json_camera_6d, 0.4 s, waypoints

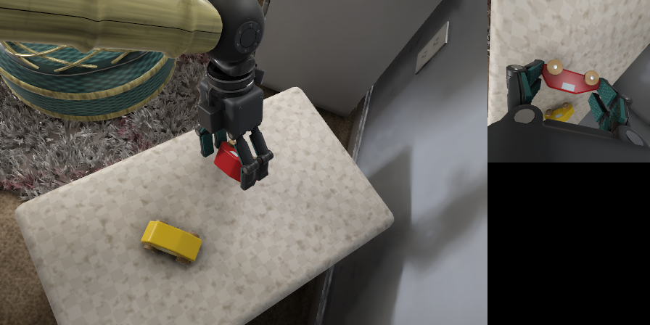R -17 -3 599, 0 71 71, 67 52 -53, 89. Camera 1054, 17 -41 -90
{"arm": {"position": [-0.017, -0.003, 0.599], "rotation": [0.742, -0.475, 0.473, 0.670, 0.522, -0.527], "gripper": 0.089}}

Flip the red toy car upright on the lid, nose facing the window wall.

{"arm": {"position": [-0.023, 0.001, 0.598], "rotation": [0.591, -0.371, 0.716, 0.788, 0.454, -0.415], "gripper": 0.079}}
